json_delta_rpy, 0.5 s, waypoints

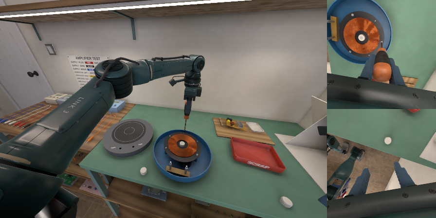R 367 -310 175, 0 -1 -100, 64 -77 0, 56. L 586 81 211, 0 0 -100, 100 9 0, 29. Base. Camera 114 32 486, 80 30 -51, 35 -94 0

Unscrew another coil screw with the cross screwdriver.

{"right": {"position": {"x": -0.3, "y": 0.3, "z": 0.3}}, "left": {"position": {"x": -2.5, "y": 0.0, "z": 6.7}, "rotation": {"roll": -0.4, "pitch": 0.3, "yaw": -47.9}, "grip": 0.00}}
